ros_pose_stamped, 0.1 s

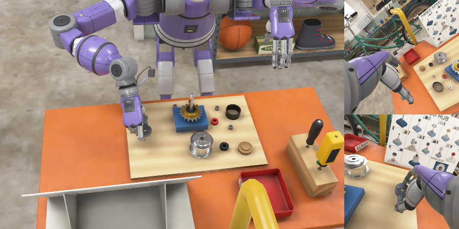R 557 -217 48, 4 30 -95, 99 -15 0, 24, tips 16 20 107, 17 73 107, 6 45 64, -10 42 56. L 482 173 303, 0 0 -100, -100 0 0, 96, tips 15 12 123, 21 -106 124, 4 -106 125, -13 -107 122. Camera 1424 -242 1119, -66 8 -75, 10 99 2
right_pose: {position: {x: 0.5568, y: -0.2165, z: 0.0480}, orientation: {x: -0.750, y: -0.643, z: -0.117, w: 0.102}}
right_gripper: {position: 0.0239}
right_thumb: {thumb_x: 0.0164, thumb_y: 0.0199, thumb_z: 0.1066}
right_index: {index_x: 0.0172, index_y: 0.0729, index_z: 0.1073}
right_middle: {middle_x: 0.0061, middle_y: 0.0447, middle_z: 0.0635}
right_ring: {ring_x: -0.0100, ring_y: 0.0420, ring_z: 0.0562}
left_pose: {position: {x: 0.4821, y: 0.1734, z: 0.3027}, orientation: {x: 0.707, y: -0.707, z: 0.000, w: 0.000}}
left_gripper: {position: 0.0960}
left_thumb: {thumb_x: 0.0151, thumb_y: 0.0120, thumb_z: 0.1231}
left_index: {index_x: 0.0211, index_y: -0.1057, index_z: 0.1242}
left_middle: {middle_x: 0.0040, middle_y: -0.1062, middle_z: 0.1253}
left_ring: {ring_x: -0.0125, ring_y: -0.1069, ring_z: 0.1215}

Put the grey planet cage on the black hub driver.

right_pose: {position: {x: 0.5481, y: -0.1919, z: 0.0883}, orientation: {x: -0.794, y: -0.587, z: -0.125, w: 0.093}}
right_gripper: {position: 0.0088}
right_thumb: {thumb_x: 0.0170, thumb_y: 0.0292, thumb_z: 0.1042}
right_index: {index_x: 0.0186, index_y: 0.0630, index_z: 0.1041}
right_middle: {middle_x: 0.0060, middle_y: 0.0443, middle_z: 0.0635}
right_ring: {ring_x: -0.0099, ring_y: 0.0413, ring_z: 0.0567}
left_pose: {position: {x: 0.4821, y: 0.1735, z: 0.3027}, orientation: {x: 0.707, y: -0.707, z: 0.000, w: 0.000}}
